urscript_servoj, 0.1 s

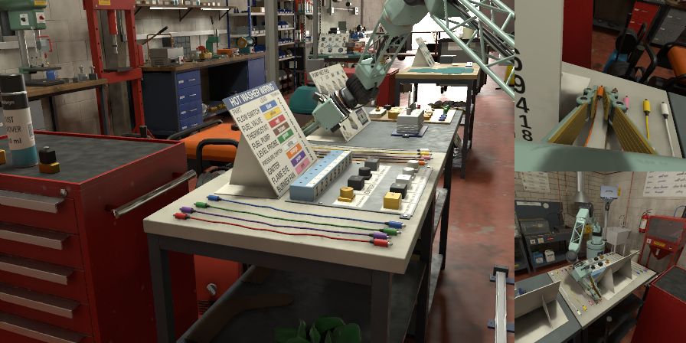R joints 51 56 79 76 45 -120, 878 -664 887, 77 15 -62, 19 -98 0, 14. Torso joints 46. Base. Camera 231 980 1315, 40 -87 -28, -91 -41 -3
servoj([0.8830, 0.9767, 1.3865, 1.3283, 0.7915, -2.0895])
rq_move(235)
set_torso([0.046])
set_base([0.000, 0.000, 0.0000])

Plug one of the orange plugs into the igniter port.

servoj([0.8856, 0.9574, 1.3858, 1.3082, 0.7982, -2.0638])
rq_move(255)
